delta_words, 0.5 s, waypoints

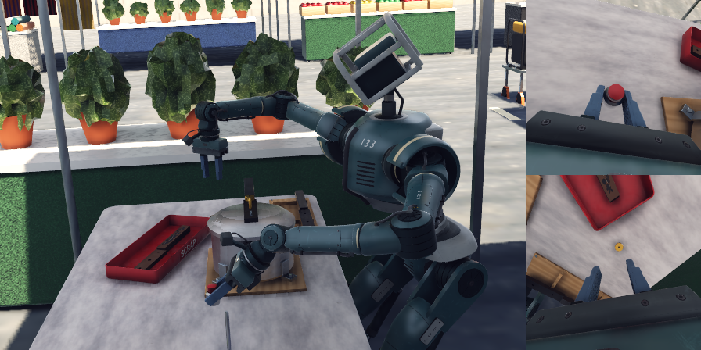R -193 629 2058, 1 100 1, -82 0 57, 44. L -151 713 1386, -74 67 7, 9 0 100, 31. Base. Camera 793, -1 30 96, 100 5 0

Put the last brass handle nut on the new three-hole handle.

R left 7 down 100 away 19 ccw 26 L right 0 tipaway 0 close 31
